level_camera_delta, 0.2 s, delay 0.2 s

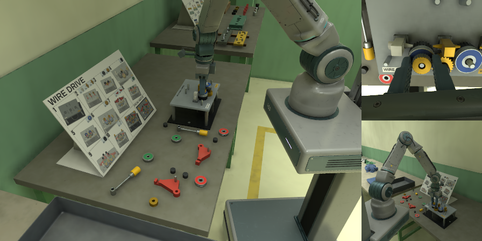R 83 545 975, 1 100 0, 19 0 98, 28. Base. Camera 677, -1 58 81, 100 1 0

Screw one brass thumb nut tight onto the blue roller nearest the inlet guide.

R500483500500462500500 B500500500
